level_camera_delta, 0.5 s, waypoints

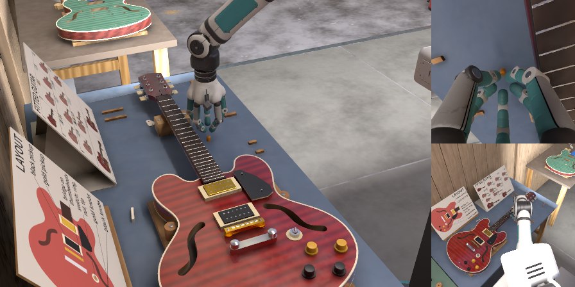R -45 746 1192, 0 100 0, -62 0 78, 22, tips 0 -19 146, 17 -6 146, 11 16 147, -11 15 146, -18 -6 147. Base. Camera 802, -2 56 83, 100 3 0

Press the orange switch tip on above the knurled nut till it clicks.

R500540501501500499501t500500500i499501499m500500500r500500500l500500500 B500500500
